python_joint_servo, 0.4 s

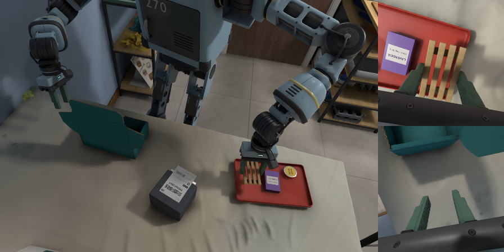R joints 50 41 -49 99 55 -81 -64, 484 -222 131, 20 19 -96, 94 25 25, 40. L joints 85 83 -115 105 66 -47 62, 333 509 75, 15 6 -99, 47 -88 2, 57. Torso joints 508. Base. Camera 866 504 863, -58 -28 -77, -50 86 7
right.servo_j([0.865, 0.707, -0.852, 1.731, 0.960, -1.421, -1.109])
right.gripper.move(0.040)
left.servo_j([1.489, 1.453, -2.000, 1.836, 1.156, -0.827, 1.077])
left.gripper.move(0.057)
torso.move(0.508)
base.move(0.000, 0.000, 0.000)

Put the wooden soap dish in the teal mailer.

right.servo_j([0.864, 0.708, -0.852, 1.732, 0.960, -1.421, -1.109])
left.servo_j([1.516, 1.485, -1.969, 1.888, 1.169, -0.892, 1.070])
left.gripper.move(0.047)
